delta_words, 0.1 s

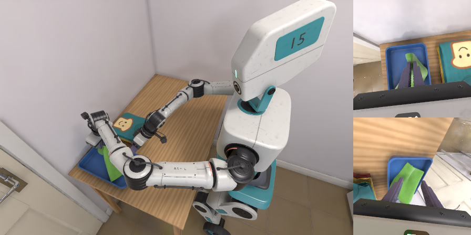R -250 774 450, -60 75 -27, -24 -49 -84, 60. L -402 760 507, -33 93 14, 38 0 92, 7. Base. Camera 1662, -1 74 68, 100 1 0

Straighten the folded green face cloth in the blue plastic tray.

R right 0 L left 1 up 5 away 11 tipaway 1 open 1 B500500500
